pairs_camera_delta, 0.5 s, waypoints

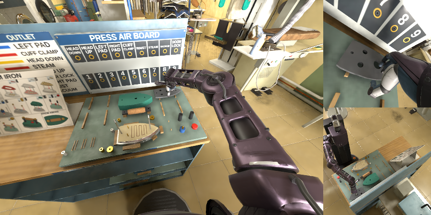R 46 -94 731, -1 73 68, 11 -68 73, 29, tips 13 11 91, 13 68 92, 5 37 62, -9 33 55, -18 33 50. Base. Head -6 47. Camera 518, 0 -68 -73

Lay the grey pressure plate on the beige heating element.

position x=-3 y=+17 z=+18 rotation rx=+0.1 ry=+0.0 rz=+0.1 thumb thumb_x=+0 thumb_y=+0 thumb_z=+0 index index_x=+0 index_y=+0 index_z=+0 middle middle_x=+0 middle_y=+0 middle_z=+0 ring ring_x=+0 ring_y=+0 ring_z=+0 little little_x=+0 little_y=+0 little_z=+0 | base forward=+0 left=+0 turn_left=+0.0
